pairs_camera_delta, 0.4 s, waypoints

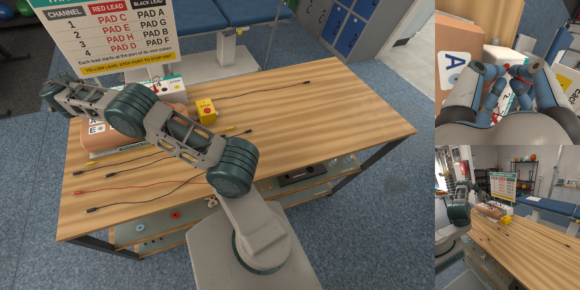R -497 -178 816, -27 -7 96, 26 -97 0, 17, tips 0 -17 156, 18 0 156, 0 18 157, -15 0 155. Base. Head -18 56. Camera 1526, 0 -56 -83

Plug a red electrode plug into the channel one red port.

position x=+1 y=-1 z=+4 rotation rx=-1.0 ry=+0.4 rz=-0.3 grip=-16 thumb thumb_x=+0 thumb_y=+2 thumb_z=-1 index index_x=-5 index_y=+0 index_z=-2 middle middle_x=+0 middle_y=-6 middle_z=-2 ring ring_x=+3 ring_y=+0 ring_z=+0 | base forward=+0 left=+0 turn_left=+0.0 | head pan=+0.1 tilt=+0.0
